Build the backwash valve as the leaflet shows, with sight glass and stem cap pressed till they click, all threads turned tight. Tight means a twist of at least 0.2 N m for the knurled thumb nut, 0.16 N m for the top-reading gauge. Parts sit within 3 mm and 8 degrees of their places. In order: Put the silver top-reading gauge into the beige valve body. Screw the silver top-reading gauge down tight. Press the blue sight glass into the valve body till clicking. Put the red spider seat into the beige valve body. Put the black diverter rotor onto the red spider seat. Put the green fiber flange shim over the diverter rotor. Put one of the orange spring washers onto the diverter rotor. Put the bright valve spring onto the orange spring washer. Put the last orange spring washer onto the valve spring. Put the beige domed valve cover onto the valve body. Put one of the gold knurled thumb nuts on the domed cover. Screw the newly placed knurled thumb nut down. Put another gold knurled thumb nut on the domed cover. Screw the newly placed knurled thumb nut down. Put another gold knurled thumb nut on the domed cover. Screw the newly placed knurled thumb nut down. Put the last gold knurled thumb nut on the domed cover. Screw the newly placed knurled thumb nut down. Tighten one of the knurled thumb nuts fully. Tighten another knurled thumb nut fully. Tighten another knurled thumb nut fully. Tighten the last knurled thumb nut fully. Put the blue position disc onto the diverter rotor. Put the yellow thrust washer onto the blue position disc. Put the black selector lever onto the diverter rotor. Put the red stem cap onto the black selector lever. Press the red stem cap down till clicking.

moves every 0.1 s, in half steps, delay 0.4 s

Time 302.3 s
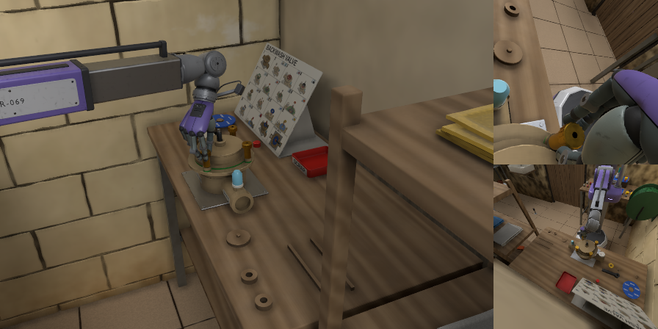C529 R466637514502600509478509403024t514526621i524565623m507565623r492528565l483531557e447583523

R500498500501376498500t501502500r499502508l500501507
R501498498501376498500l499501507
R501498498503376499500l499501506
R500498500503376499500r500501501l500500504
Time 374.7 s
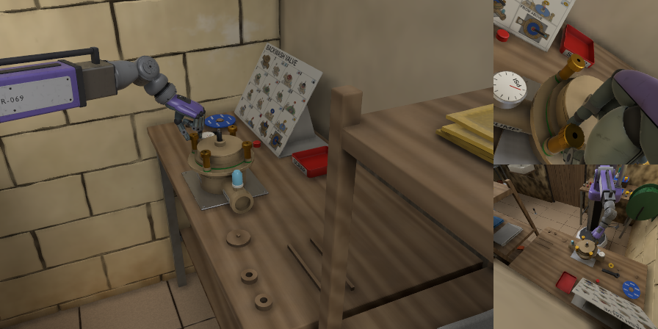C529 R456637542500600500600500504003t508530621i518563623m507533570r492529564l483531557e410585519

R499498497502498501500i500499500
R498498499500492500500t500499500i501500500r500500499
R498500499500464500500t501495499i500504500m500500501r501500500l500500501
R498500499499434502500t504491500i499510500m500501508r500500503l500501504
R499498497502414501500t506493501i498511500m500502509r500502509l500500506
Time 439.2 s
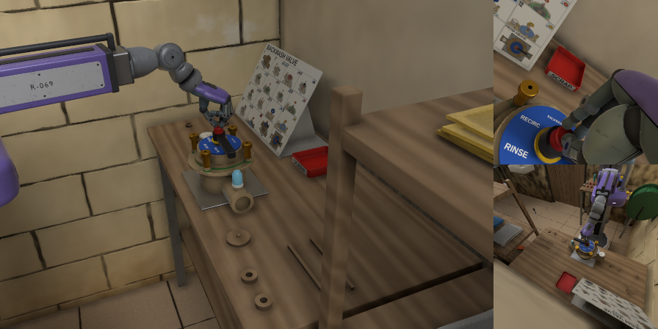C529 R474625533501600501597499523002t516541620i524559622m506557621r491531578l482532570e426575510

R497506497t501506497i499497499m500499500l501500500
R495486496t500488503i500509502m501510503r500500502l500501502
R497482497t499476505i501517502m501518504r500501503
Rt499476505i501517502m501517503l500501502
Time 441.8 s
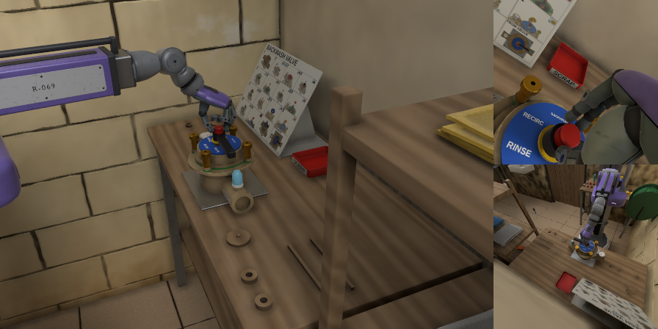C529 R475628533500600500597500523023t515529622i524567623m506567623r492531579l482532570e427577510

Rt502515497i499494499m500497498r500499496l501499496
Rt501511497i500495499
R500496500r500499496l502499496
Rr500499496l502500496
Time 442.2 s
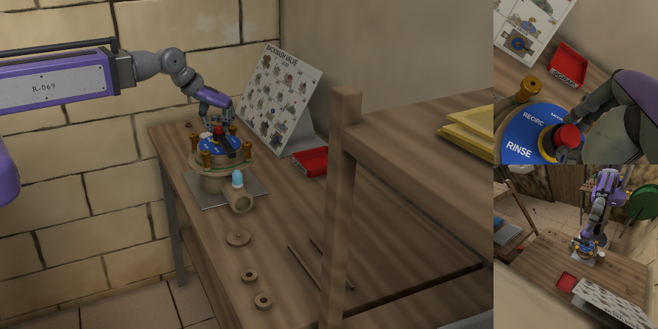C529 R475628533500600500597500523021t515528622i524564623m507564624r492531578l482532570e427577510

R501496498r500499496l501500496
Ri499495499m499495498r500499496l501499496
Rr500499496l500499496
Rt501511497i499494499r500499496
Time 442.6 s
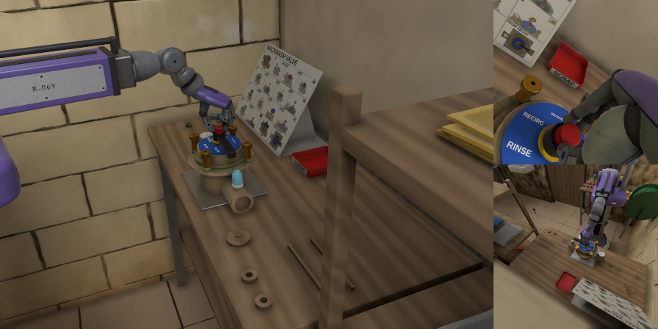C529 R475627533500600500597500523019t515530622i524564623m507564623r492530574l483531565e427576511

Rr500499496l500500498
Rr500499496l500501498
Rr500500496
Rt502512496l500501499
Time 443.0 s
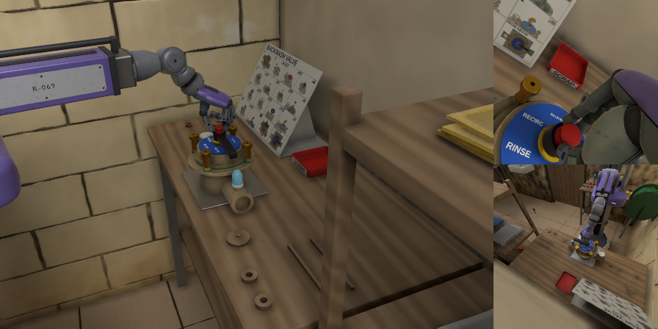C529 R475627533500600500597500523019t515530622i524564623m506564623r492529570l484530560e427576511

Rm500495498r500500497
hold
Rt501507498i499496499m500497499r500500499
Rt500501500i500499500m500499500r500500501
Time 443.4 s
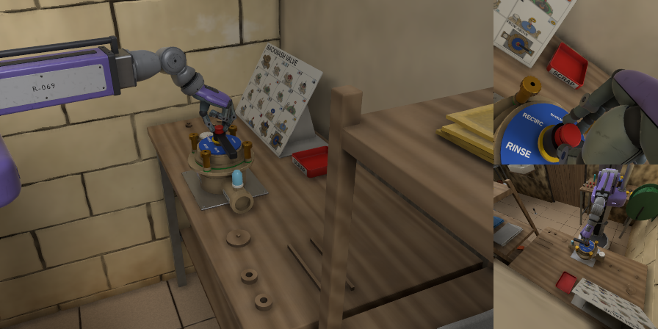C529 R475627533500600500597500523019t514530622i524564623m506564623r492528565l483531557e427576511

R498496499t500499500i500501500m500501500
hold
Rt500499500i500501500m500501500
Ri500501500m500501500
Rt500496500i500505500m500504500
Rt501494500i500508500m500508500r500501504l500500506
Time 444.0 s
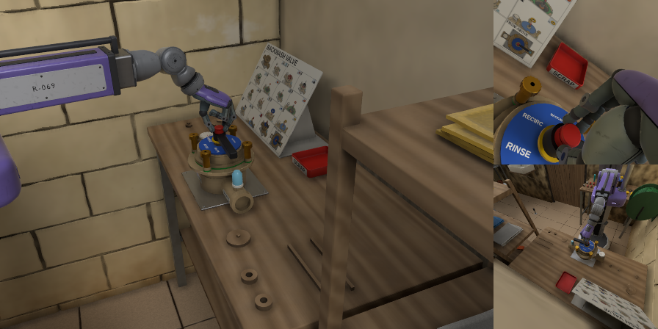C529 R475627533500600500597500523022t514528623i524565623m506565623r492528566l483531557e427576511

Rt501492500i499509500m500509500r499501506
Rt501495499i499506499l500500506
Rr500500505l500500506
Rr500501503l500500505
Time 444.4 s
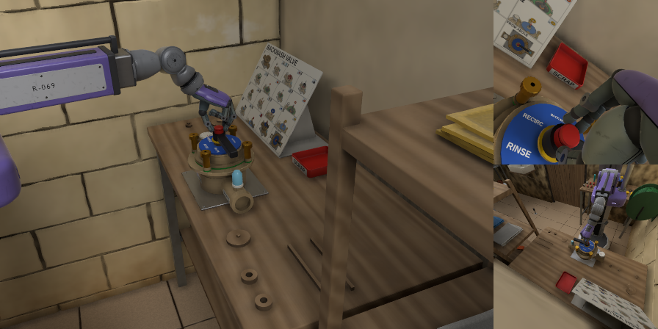C529 R475627533500600500597500523027t514526623i524568624m506567623r492528566l483531557e427576511

Rr500501503l500500505
Rr500501502
Ri500499500r500501502l500501502
Rr500501502l500501502
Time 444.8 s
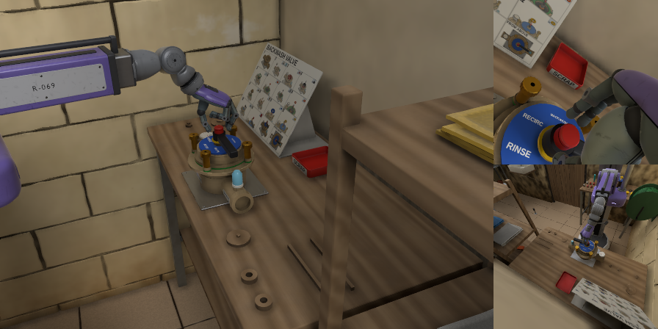C529 R475627533500600500597500523040t515520622i524575623m506575623r492529574l483531565e427576511

hold
Rl500501502
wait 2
R501484498t500497500i500504500m500503499
R502468496t500493500i500507500m500507499
R506446487500502500500t500490500i500510500m500509500
R514430474500506500500
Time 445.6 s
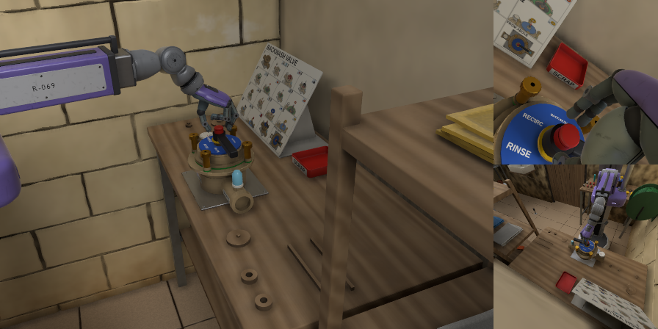C529 R475627533500600500597500523040t515520622i523575623m506575623r492531578l482532570e427576511

R531430446500510500500t500496500
R549440423500516500500
R558454408500520500500
R560464404500520500500
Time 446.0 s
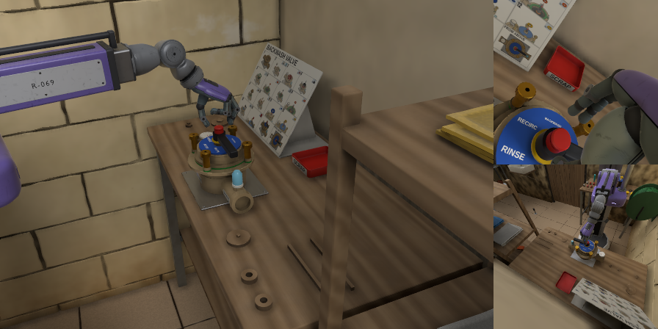C529 R476620532500600500598500522055t515512622i524583623m506583623r492531578l482532570e428568509

R557472410498518499500
R549476421498518499500
R536482442498514499500
R523486460
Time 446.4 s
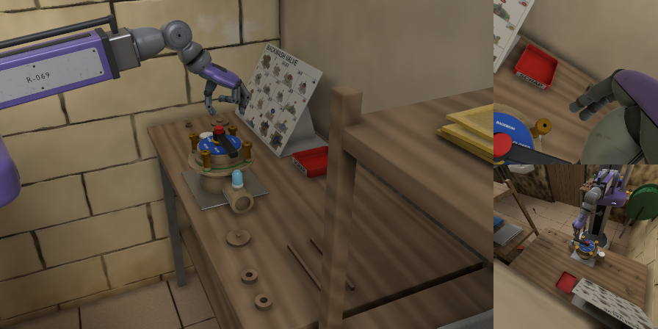C529 R485608516500600501599500510060t515510622i524585623m506585623r492531578l482532570e437560498

R511494481498504499500
hold
hold
hold
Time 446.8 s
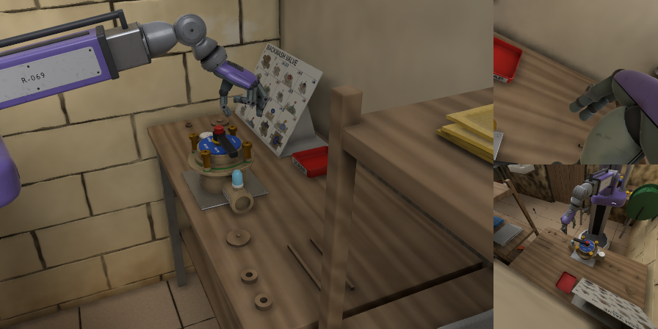C529 R495604502500600500600500500060t515510622i524585623m506585623r492531578l482532570e443557491

hold
hold
hold
hold
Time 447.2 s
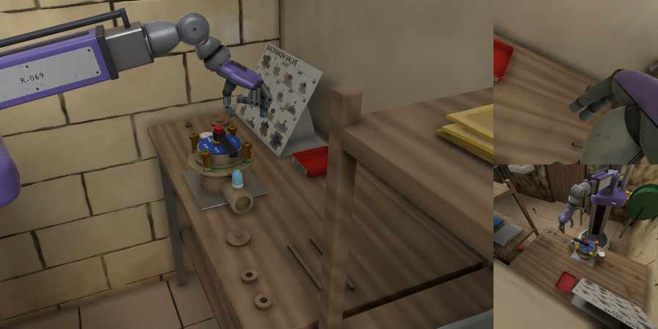C529 R496604501500600500600500498060t515510622i524585623m506585623r492531578l482532570e444557491

hold
hold
hold
hold
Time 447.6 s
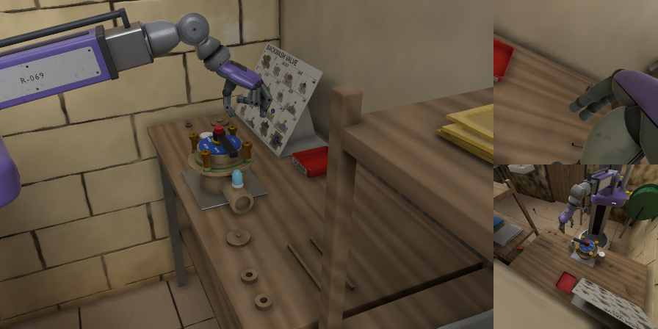C529 R495604501500600500600500498060t515510622i524585623m506585623r492531578l482532570e444557491

hold
hold
hold
hold
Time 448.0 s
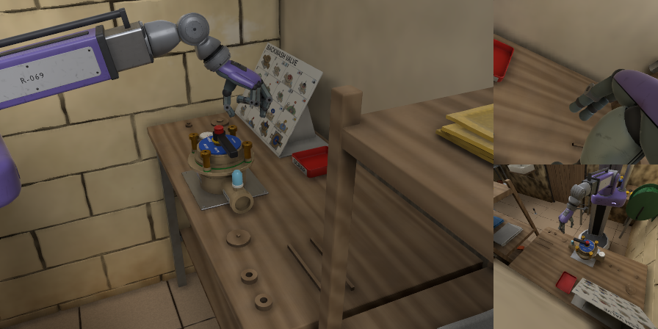C529 R495604501500600499600500498060t515510622i524585623m506585623r492531578l482532570e444557491

done
